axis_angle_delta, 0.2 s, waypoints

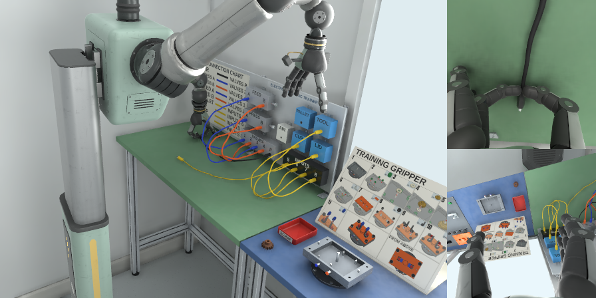R 479 -312 1337, 0 0 -100, 0 100 0, 126, tips 0 -75 145, 23 74 147, 0 74 147, -23 74 147. L 554 514 861, 8 6 -99, -100 5 -8, 0, tips 0 11 128, 23 -92 138, 0 -7 128, -23 -88 140. Base. Camera -312 -1207 1707, 46 78 -42, 88 -48 6

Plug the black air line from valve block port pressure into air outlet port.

right position: 0.0 0.1 0.0; thumb: 0.0 0.0 0.0; index: 0.0 0.0 0.0; middle: 0.0 0.0 0.0
left position: -0.8 0.0 1.7; rotation: 0.10 0.99 0.00 0.6; gripper: 0.0; thumb: 0.0 -1.4 -1.0; index: 0.0 0.5 0.3; middle: 0.0 2.2 -1.5; ring: 0.0 0.3 0.2
base: 0.0 0.0 0.0
